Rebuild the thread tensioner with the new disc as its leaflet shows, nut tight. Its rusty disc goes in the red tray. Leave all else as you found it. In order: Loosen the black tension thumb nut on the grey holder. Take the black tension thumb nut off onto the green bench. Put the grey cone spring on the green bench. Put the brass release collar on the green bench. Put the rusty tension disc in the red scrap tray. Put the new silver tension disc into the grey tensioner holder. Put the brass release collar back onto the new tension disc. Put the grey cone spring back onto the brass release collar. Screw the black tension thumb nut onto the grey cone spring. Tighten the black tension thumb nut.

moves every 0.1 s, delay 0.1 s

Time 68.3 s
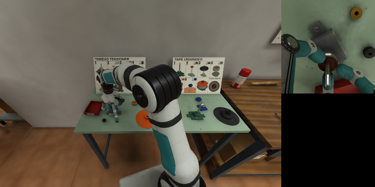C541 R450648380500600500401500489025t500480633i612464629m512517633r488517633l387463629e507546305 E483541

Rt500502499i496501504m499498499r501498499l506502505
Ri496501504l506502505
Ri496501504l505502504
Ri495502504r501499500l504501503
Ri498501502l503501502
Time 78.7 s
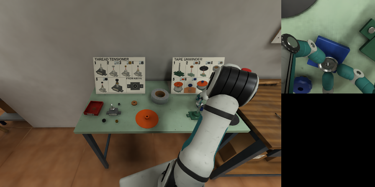C542 R615656392500600500404500528026t500480633i613463629m512517633r487517633l387463629e565551314 E483541

Ri495502505m499499498l503501503
R500500499t500502499i494502505r501498499l504502504
Ri494502505m499499499l505502504
Ri496501503
Ri496501503
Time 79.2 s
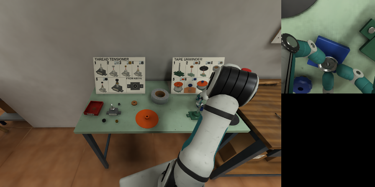C542 R615656392500600500404500528025t500480632i605466635m512516632r488517632l393466635e565552314 E483541

Rl504501503
R499499499i497501502l505501503
R499494499
R499486499
R497473498
R490462497500498500500
R471460495500494500500
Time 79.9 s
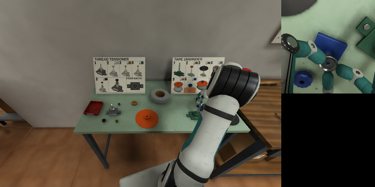C542 R614651392500600500404500529024t500480632i602467638m512516632r488516632l399467638e564550312 E483541

R453463493500490500500
R443465491500489500500
R440467491500489500500
R438472491500489500500
R437477491499490501500
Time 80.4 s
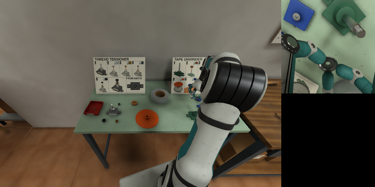C541 R586630387501600501401501513024t500480632i602467638m512516632r488516632l399467638e543539296 E483541

R435484492499491501500
R434491493500492501500
R433499493500494501500
R433505494500495501500
R433509495500496501500
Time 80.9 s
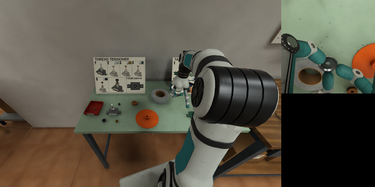C541 R554624384501600500400501499024t500480632i602467638m512516632r488516632l399467638e536536287 E483541

R433510495500497501500
R433509495499498501500
R433508496500498501500
R433506496500498501500
R433504496500498501500
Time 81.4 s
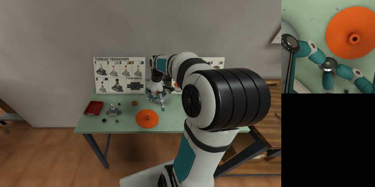C541 R517629382501600500400501493023t500480632i602467638m512516632r488516632l399467638e531536286 E483541

R433503497
R433503498500499502500
R432502498
R433502498500499501500
R435501498
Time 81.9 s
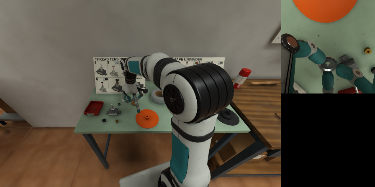C541 R481631380501600500400501491023t500480632i602467638m512516632r488516632l399467638e523538293 E483541

R440502498500499501500
R451504498
R464506498
R481508499
R495509500
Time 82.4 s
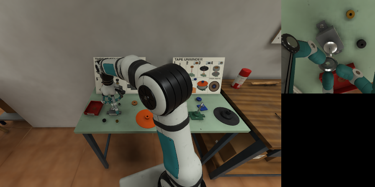C541 R452633380501600500401501489023t500480632i602467638m512516632r488516632l399467638e511543301 E483541

R501506500
hold
hold
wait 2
R502499500
R503499500
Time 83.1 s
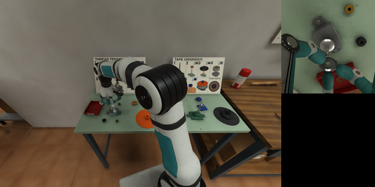C541 R450636380500600500401500489023t500480632i602467638m512516632r488516632l399467638e509544302 E483541

hold
hold
hold
R502501499
R502503499
R502504499
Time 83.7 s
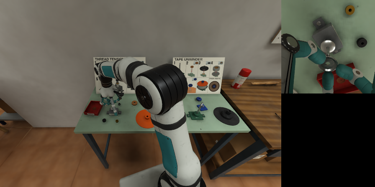C541 R451637380500600500401500489023t500480632i602467638m512516632r488516632l399467638e510544302 E483541

R501505499
R501509499
R501513499
R501517499
R501518499
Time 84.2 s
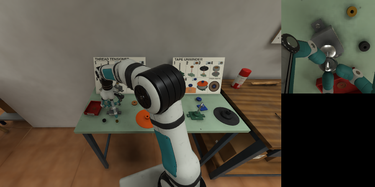C541 R450642380500600500401500489023t500480632i602467638m512516632r488516632l399467638e509544303 E483541

R502514500
R502508500
R501503499
R501501499500501500500t500499500r499500500
R501500499500502500500m501501500r499501500
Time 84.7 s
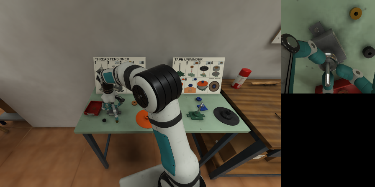C541 R451648380500600500401500490024t500480632i602467638m512516632r488516632l399467638e508546305 E483541

R501499499500502500500t500498500
Rt500496500i504499497m502503500r498503500l496499498
Rt500494501i507498495m504506501r497505501l493498495
Rt500495501i508497494l492498494
Ri507498494l493498494
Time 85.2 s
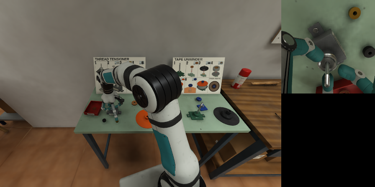C541 R451648380500600500400500492033t500475632i607465635m515520632r485520633l394465635e507546305 E483541

R502498500t500498500r499502500
R502491500l497499497
R501484499i502499498
R500479496
R499479492t500502500m499498500r501498500
